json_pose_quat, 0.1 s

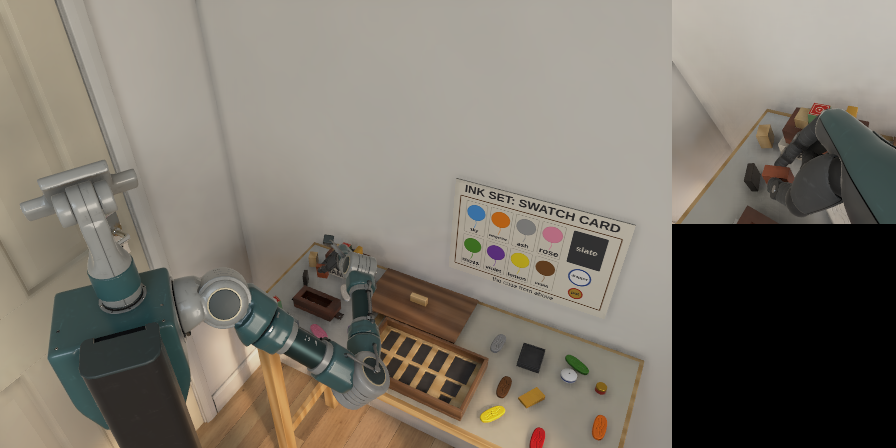R 433 -456 102, 46 56 -69, 77 -64 -1, 3, tips 15 32 124, 16 56 125, 6 45 63, -10 42 56, -22 41 51. Base. Camera -741 -184 1177, 76 -21 -61, -31 -95 -6
{"arm": {"position": [0.433, -0.456, 0.102], "rotation": [0.171, -0.834, -0.388, -0.353], "gripper": 0.003, "thumb": [0.015, 0.032, 0.124], "index": [0.016, 0.056, 0.125], "middle": [0.006, 0.045, 0.063], "ring": [-0.010, 0.042, 0.056], "little": [-0.022, 0.041, 0.051]}, "base": [0.000, 0.000, 0.000]}

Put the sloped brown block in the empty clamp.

{"arm": {"position": [0.424, -0.453, 0.102], "rotation": [0.199, -0.800, -0.460, -0.330], "gripper": 0.000, "thumb": [0.016, 0.043, 0.121], "index": [0.018, 0.046, 0.122], "ring": [-0.010, 0.041, 0.057], "little": [-0.021, 0.041, 0.052]}}
